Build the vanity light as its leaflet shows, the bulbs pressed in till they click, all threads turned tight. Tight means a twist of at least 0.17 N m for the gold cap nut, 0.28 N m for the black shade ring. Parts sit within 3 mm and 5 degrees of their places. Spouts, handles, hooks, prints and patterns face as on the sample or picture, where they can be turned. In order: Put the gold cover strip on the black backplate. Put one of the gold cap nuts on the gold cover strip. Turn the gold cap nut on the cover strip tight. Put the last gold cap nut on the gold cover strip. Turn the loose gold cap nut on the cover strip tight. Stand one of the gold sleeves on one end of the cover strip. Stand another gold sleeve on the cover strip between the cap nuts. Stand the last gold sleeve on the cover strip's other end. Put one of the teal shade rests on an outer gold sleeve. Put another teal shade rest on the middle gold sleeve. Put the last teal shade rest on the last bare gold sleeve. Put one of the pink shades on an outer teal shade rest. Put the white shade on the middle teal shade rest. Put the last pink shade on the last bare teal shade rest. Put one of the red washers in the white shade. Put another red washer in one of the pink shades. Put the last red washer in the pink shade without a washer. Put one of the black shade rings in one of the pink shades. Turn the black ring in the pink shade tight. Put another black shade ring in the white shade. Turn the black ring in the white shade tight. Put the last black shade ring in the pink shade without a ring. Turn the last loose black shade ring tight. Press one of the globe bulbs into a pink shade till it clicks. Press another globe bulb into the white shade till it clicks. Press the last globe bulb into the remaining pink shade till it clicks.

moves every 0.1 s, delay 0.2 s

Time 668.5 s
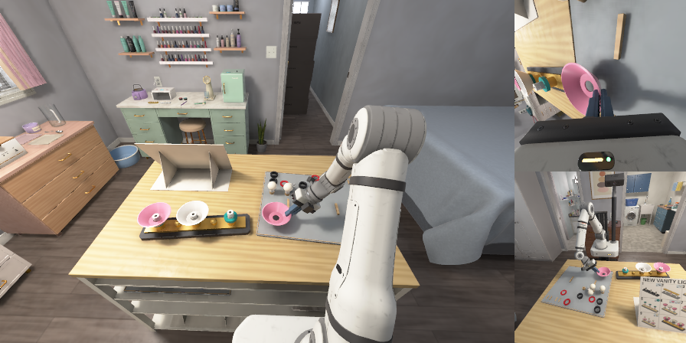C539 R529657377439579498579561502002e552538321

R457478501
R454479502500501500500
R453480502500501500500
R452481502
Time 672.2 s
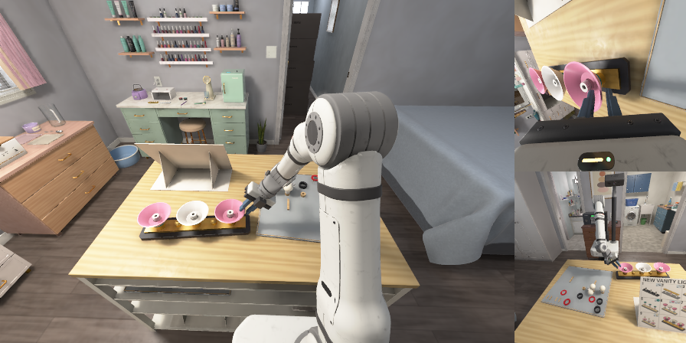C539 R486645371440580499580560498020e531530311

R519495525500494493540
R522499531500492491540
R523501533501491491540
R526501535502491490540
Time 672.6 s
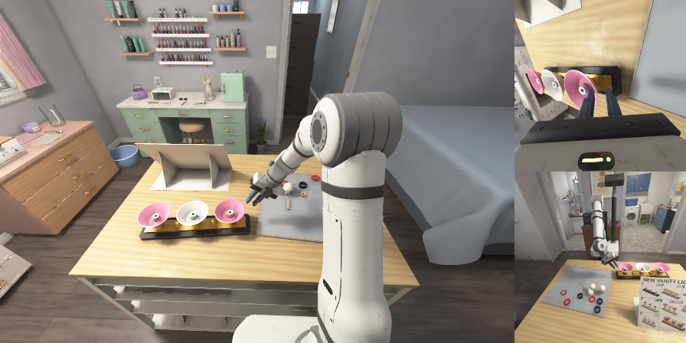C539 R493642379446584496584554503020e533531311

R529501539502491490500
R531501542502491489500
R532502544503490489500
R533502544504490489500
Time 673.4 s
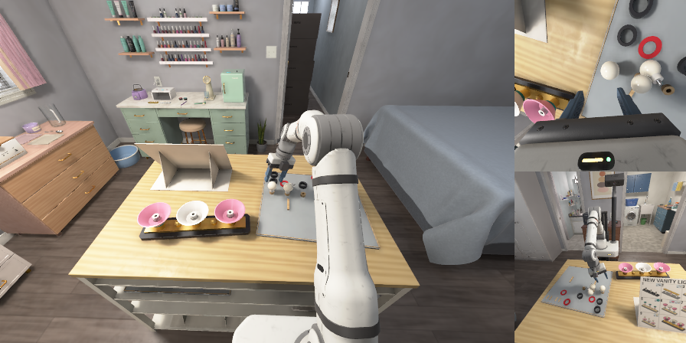C539 R520644415479597491591523533062e536550336

R527528537506489489500
R521530530506490490500
R515528522505493492500
R509519512504495495500
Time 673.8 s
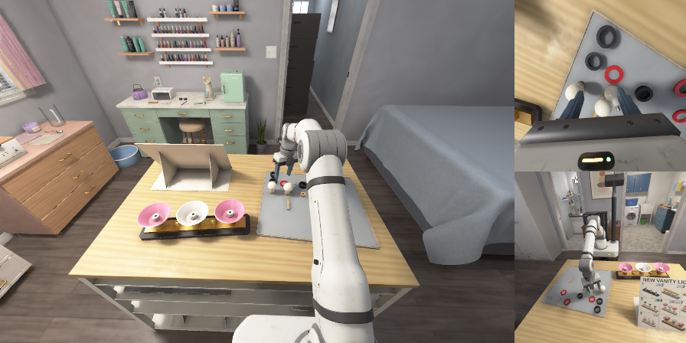C539 R530652430493600496588508547062e537561344

R504510506
R501503502
R500501500
hold
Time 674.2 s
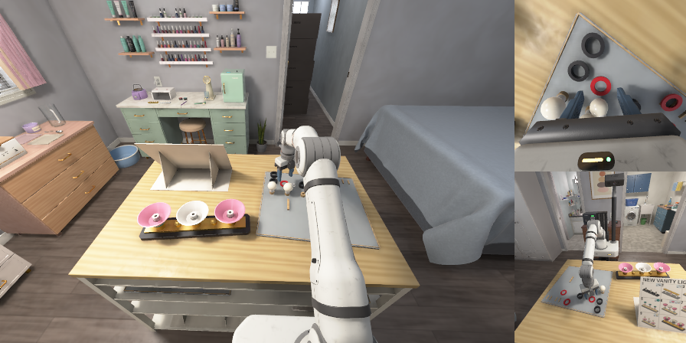C539 R534659435500600500585500552062e537568348

hold
hold
R500509499
R501517499
R501521499
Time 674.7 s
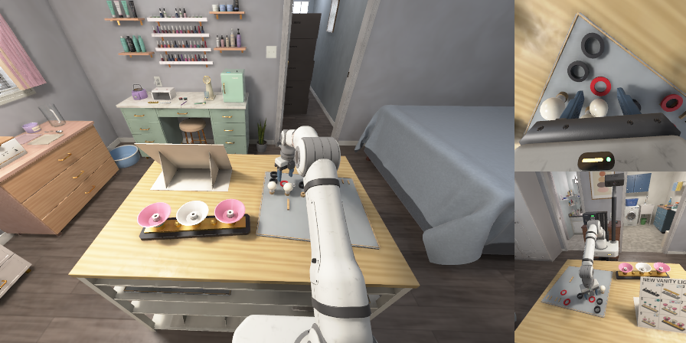C539 R534660435500600500585500552062e537568348

R501518500
R500513499
R500507500
R500502500
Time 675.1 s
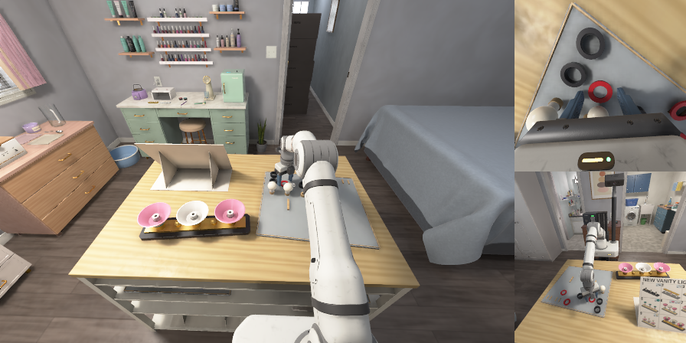C539 R534668435500600500585500552062e537571350

hold
R500500499500499500482
hold
R500499500
hold
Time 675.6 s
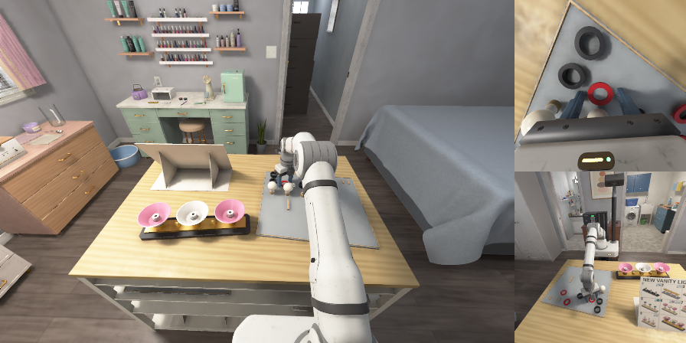C539 R534669434500600500585500553057e537572350

hold
hold
R500500500500500500497
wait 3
R500488499
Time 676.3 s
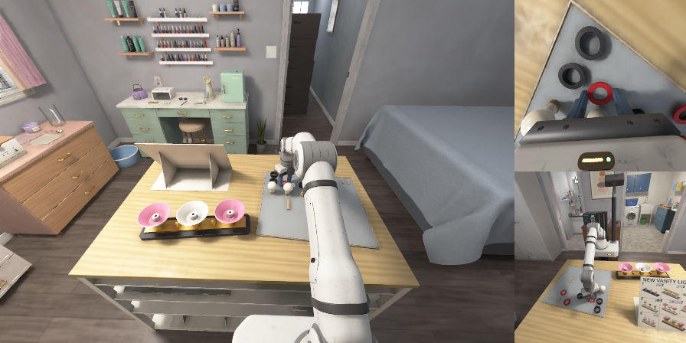C539 R534669435500600500585500553046e537572350

R499477499
R493470497500501500500
R485470493500502500500
R475466489500504499500
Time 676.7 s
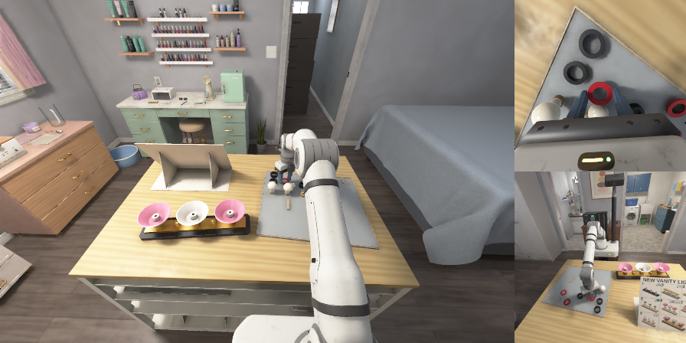C539 R533662434500600500585500552046e536568348

R468462485500505499500
R463463482500505500500
R461465482500505500500
R458471480500505500500
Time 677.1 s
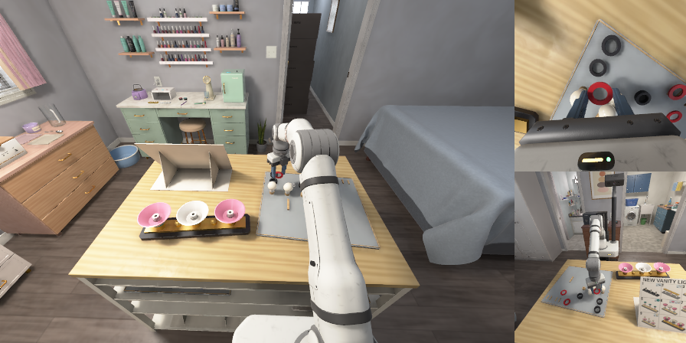C539 R523648429500600500588500547046e532560343

R454478479500505500500
R451486478500505501500
R450492477499505501500
R450497476499505500500
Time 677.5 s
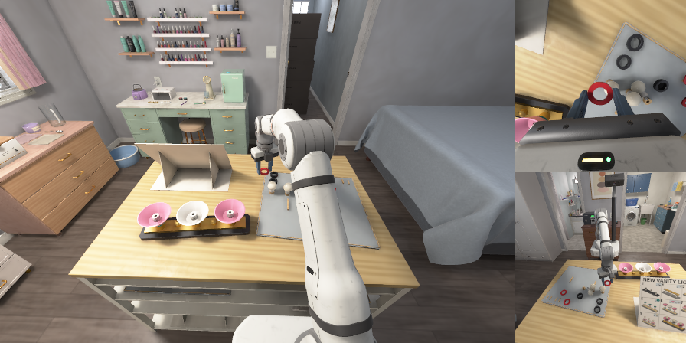C539 R504637420500600501591499541046e524551335

R450499476500504500500
R449500476500504500500
R449499476500505500500
R450500476500505500500
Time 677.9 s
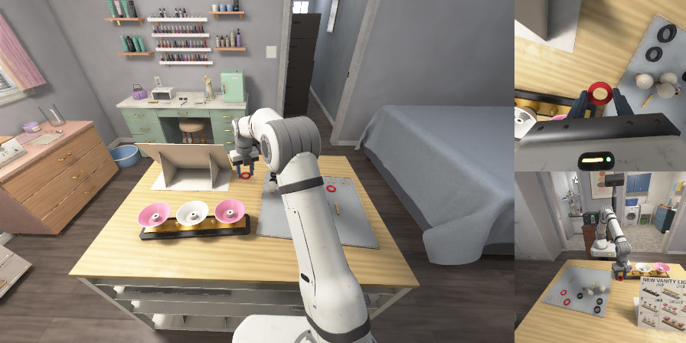C539 R483636410500600500594500534046e515547329

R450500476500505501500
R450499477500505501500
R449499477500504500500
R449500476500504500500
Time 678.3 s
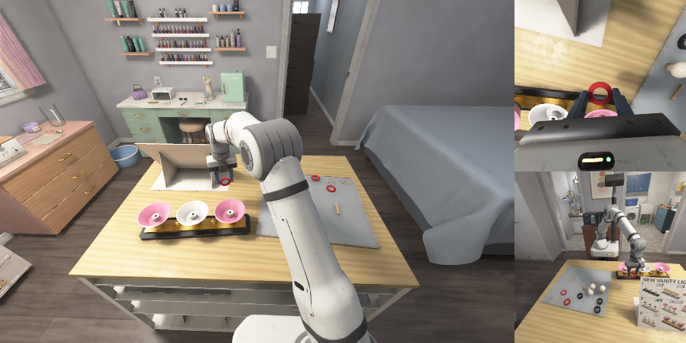C539 R459636399500600500596500526046e503547323

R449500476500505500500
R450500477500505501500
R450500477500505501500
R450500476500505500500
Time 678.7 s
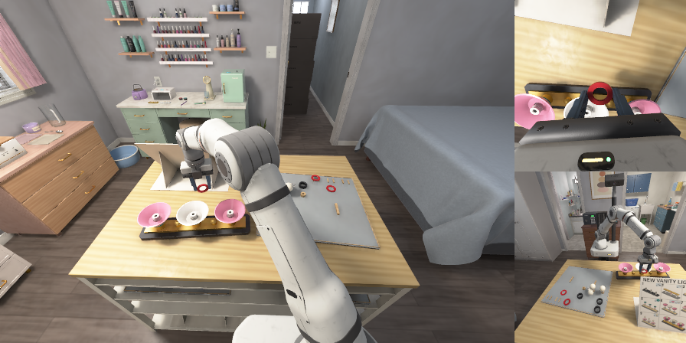C539 R440636390501600500598499520046e495549320

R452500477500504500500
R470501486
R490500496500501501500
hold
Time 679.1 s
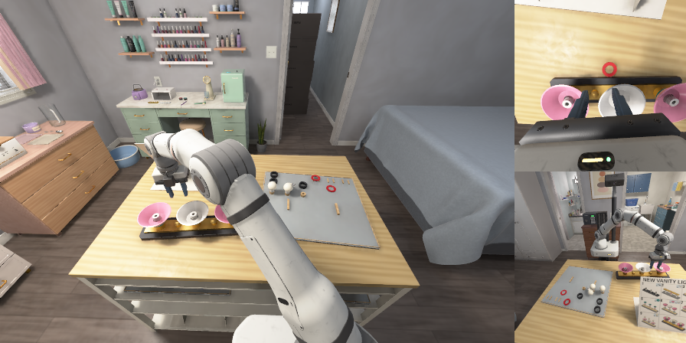C539 R419636380501600500599499514043e484554317

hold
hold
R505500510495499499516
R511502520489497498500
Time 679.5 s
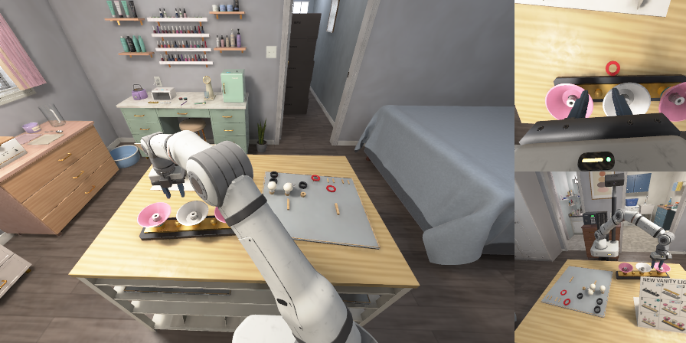C539 R419636380500600500599500514043e483555317

R515506527485495498500
R516510526484495498500
R514519518487496498500
R512530510492498498500
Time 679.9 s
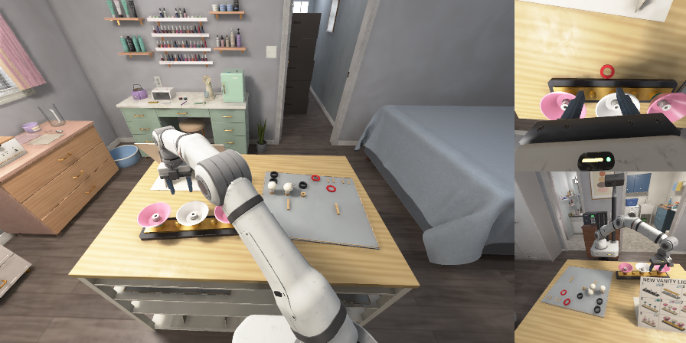C539 R424638389503598482598500520059e482571330

R508534500497499499500
R505532494
R501523493
R500513496
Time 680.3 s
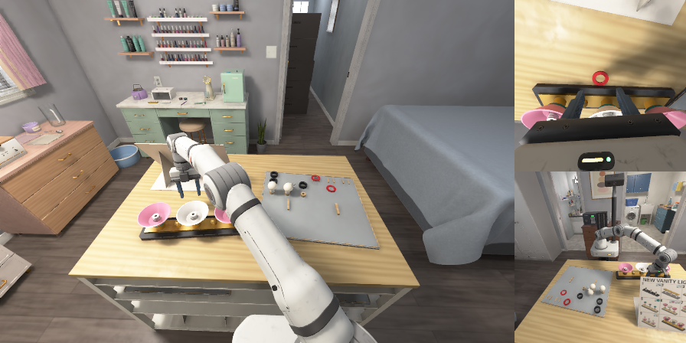C539 R428651391505597475598500522059e481579334

hold
R500501500
R500500500
hold
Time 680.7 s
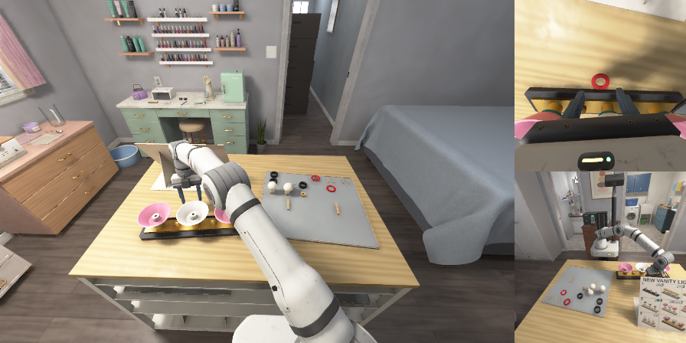C539 R428655390505597475598500522059e481579334

R501501499
R501508497
R502516494
R502524492
R502527491
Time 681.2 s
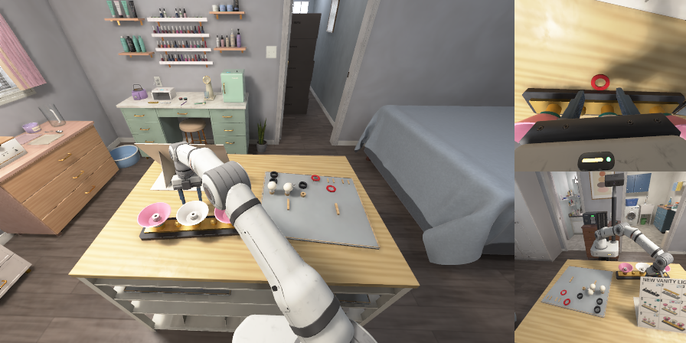C539 R428657389505597475598500522059e481578334

R502525491
R502519493
R502512496
R501507498
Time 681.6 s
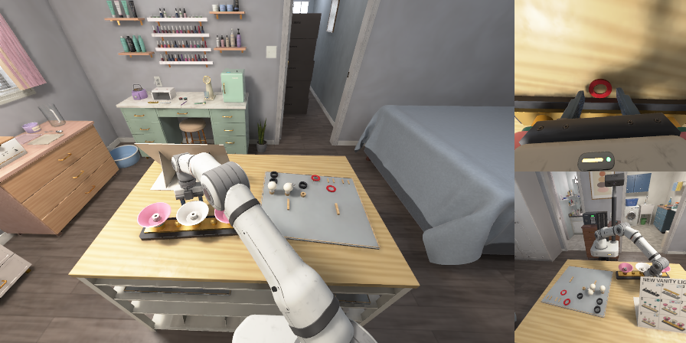C539 R429668385506597475598500522059e481578333

R500503499
hold
R500500500500500500483
hold
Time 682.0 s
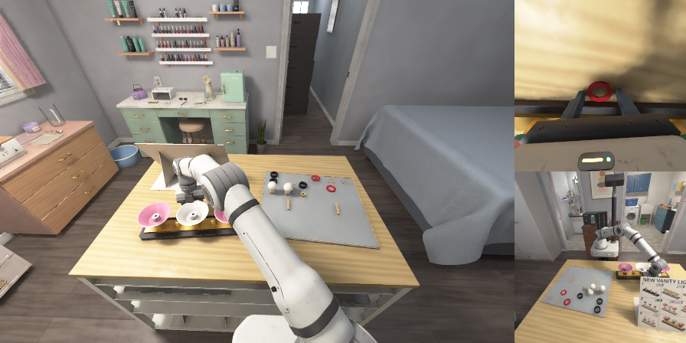C539 R429671385505597475598500522059e480579333

hold
R500499500
hold
hold
hold
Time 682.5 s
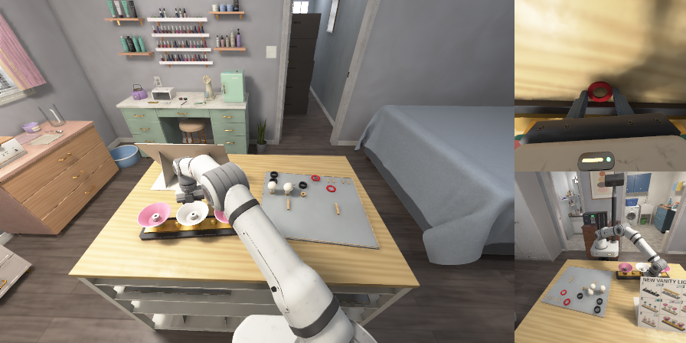C539 R429671385506597475598500522046e480579333

hold
R499490504
R498480508
R498471511
R498467511
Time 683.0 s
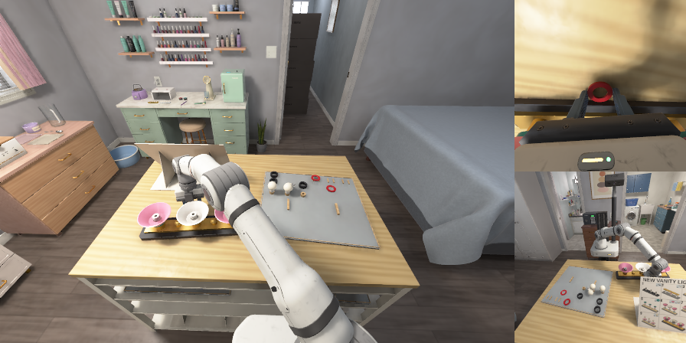C539 R429668386505597475598500522046e481579333

R498462511
R498459511
R498459510
R498463506
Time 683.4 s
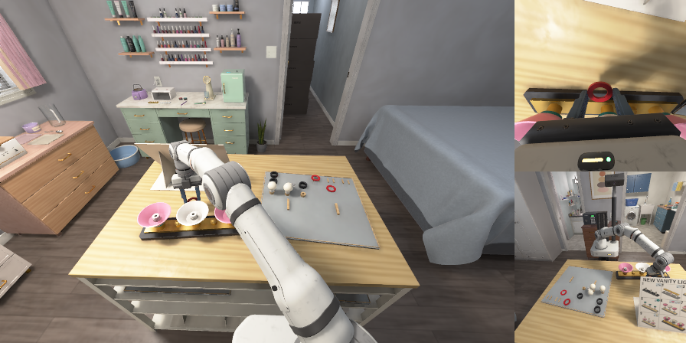C539 R428653390505597475598500522046e481579334

R502472494
R507482481
R512493469
R513501464
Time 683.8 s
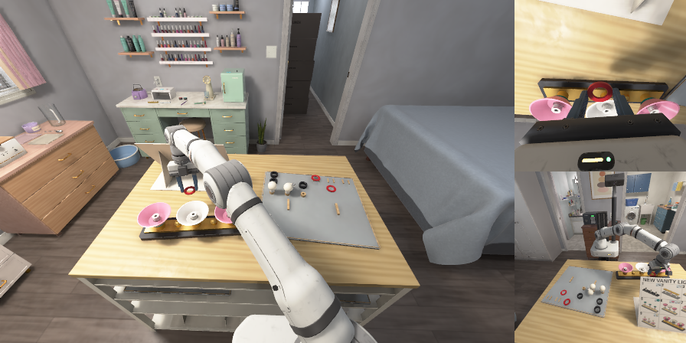C539 R429639389505597475598500522046e483572332

R513505465
R511505470
R507503480
R503501490
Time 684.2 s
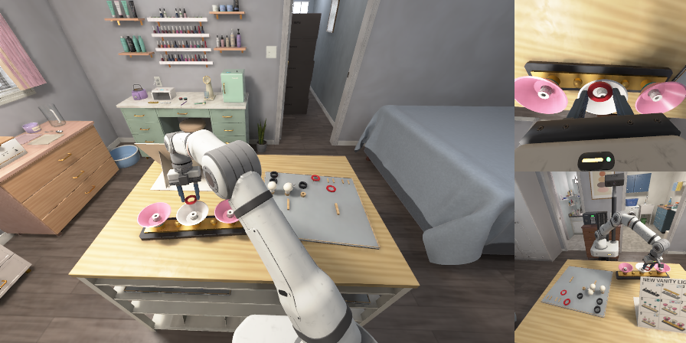C539 R433640377505597475598500522046e487559324

R502501496
hold
hold
hold
